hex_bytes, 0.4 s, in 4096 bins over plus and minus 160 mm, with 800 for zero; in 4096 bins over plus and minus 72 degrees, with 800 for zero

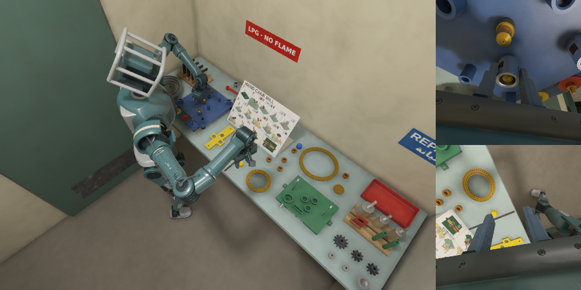R 93 980 559, 0 100 0, -85 0 -53, 46. L -171 1240 1207, -26 96 9, -31 0 -95, 33. Base. Camera 2153, -1 83 56, 100 2 0

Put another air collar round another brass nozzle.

8008008008008008009448077FD81D800800800877800800800
